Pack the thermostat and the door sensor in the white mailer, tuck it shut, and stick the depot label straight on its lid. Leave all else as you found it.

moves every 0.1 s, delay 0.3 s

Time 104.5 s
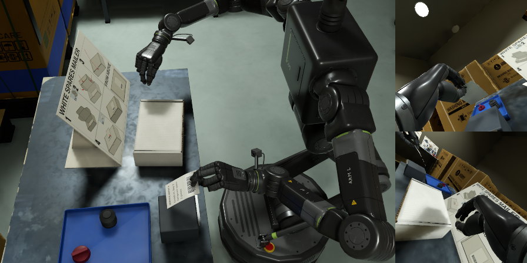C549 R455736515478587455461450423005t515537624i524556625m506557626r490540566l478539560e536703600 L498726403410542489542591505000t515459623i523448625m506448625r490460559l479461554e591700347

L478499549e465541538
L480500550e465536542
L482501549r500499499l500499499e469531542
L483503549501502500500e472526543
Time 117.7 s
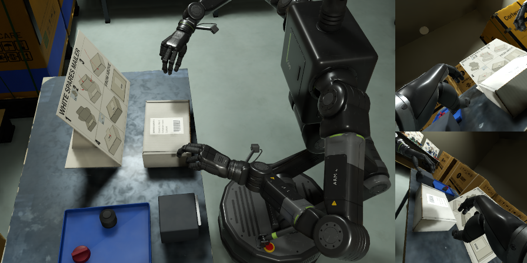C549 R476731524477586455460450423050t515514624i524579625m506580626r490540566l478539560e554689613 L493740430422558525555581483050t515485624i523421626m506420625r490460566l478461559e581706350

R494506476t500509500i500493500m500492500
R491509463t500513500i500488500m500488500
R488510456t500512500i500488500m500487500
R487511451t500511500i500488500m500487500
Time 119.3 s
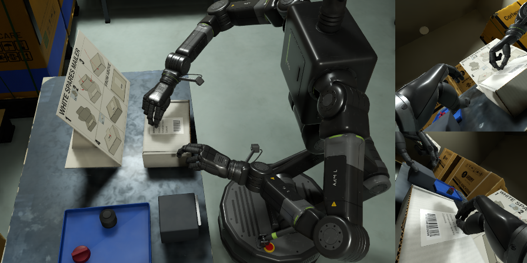C549 R463749475477587455460450423000t516542623i523555625m506554624r490540565l479539559e522712583 L493740430422558525556581483050t515485624i523421626m506420625r490460566l478461559e581706350

R490503501t497491503
R491503502t496490503
R493503502t496489503
Rt495489503
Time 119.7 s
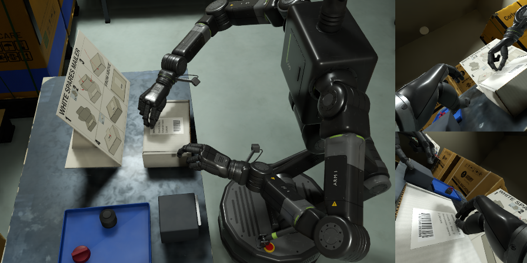C549 R460749475477586455460450423000t517542623i523557625m506557625r490540566l479539560e520711581 L493740430422558525555581483050t515485624i523421626m506420625r490460566l478461559e581706350

R498504502t495488502
Rt494488502
Rt494487502
Rt493487502
hold
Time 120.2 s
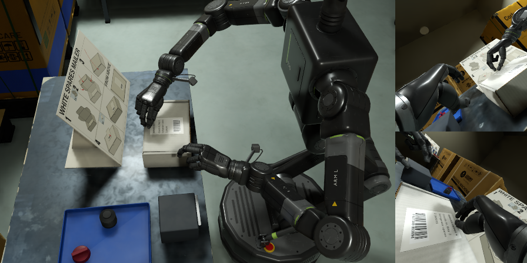C549 R458749475477586455460449423002t517540624i523557625m506557625r490540566l479539560e519710580 L493740430422558525555581483050t515485624i523421626m506420625r490460566l478461559e581706350

R499503503t492487503
R500494506t493487503
R503482511t494483502i500503500m500504500
R507474522t497480500i500509500m500509500
R511472533t503489499i500514500m500514500
R516479542t505492499i500517500m500517500
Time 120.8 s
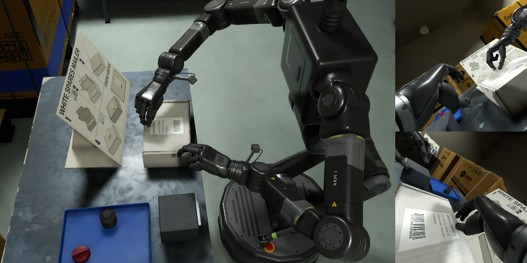C549 R458747476477587456460450423011t511531626i523557625m506557625r490540566l479539560e519709581 L493740430422558525556581483050t515485624i523421626m506420625r490460566l478461559e581706350

R518485548t505496499i500515500m500514500 L501499500
R518489551m500509500
R518490551
R518490551
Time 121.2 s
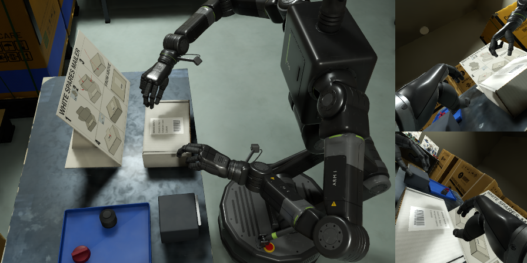C549 R462737491477587456460450423042t513516625i523573625m506573625r490540566l479539560e525702592 L493740430422558525555581483050t515485624i523421626m506420625r490460566l478461559e581706350

R517490549500499500500e538482524
R514492541
R511494531
R506497516
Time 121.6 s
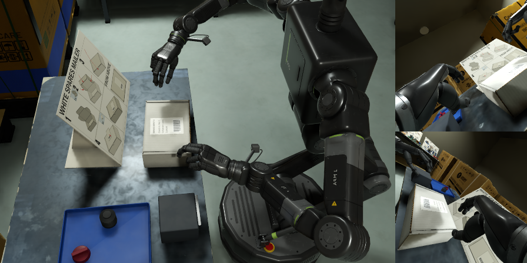C549 R470733513476586456460450423050t515514624i523579625m506579625r490540566l479539560e542696606 L493740430422558525555581483050t515485624i523421626m506420625r490460566l478461559e582706350

hold
hold
hold
hold
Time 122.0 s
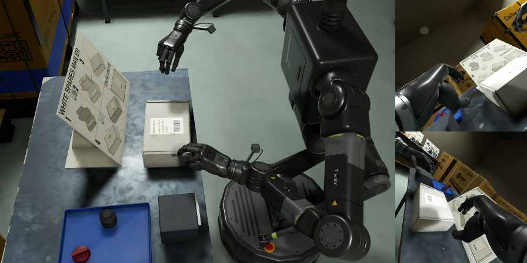C549 R474731524477586455461450423050t515514624i523579625m506579625r490540566l479539560e552690612 L493740430422558525555581483050t515485624i523421626m506420625r490460566l478461559e582706350

hold
hold
hold
hold
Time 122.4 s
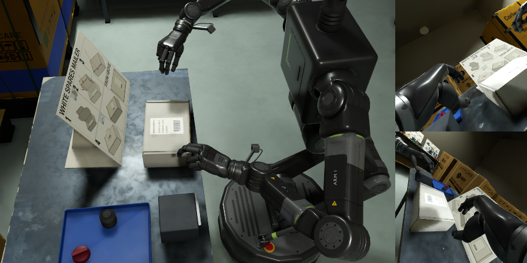C549 R473731524477586455461450423050t515514624i523579625m506579625r490540566l479539560e552690612 L493740430422558525555581483050t515485624i523421626m506420625r490460566l478461559e582706350

hold
hold
hold
hold
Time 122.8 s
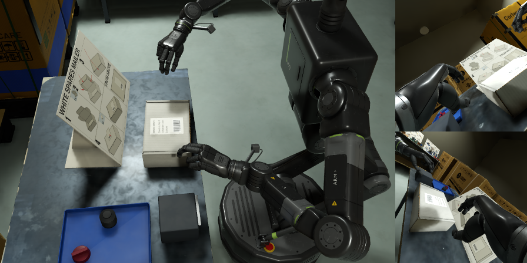C549 R473731524477586455461450423050t515514624i523579625m506579625r490540566l479539560e552690612 L493740430422558525555581483050t515485624i523421626m506420625r490460566l478461559e582706350

done
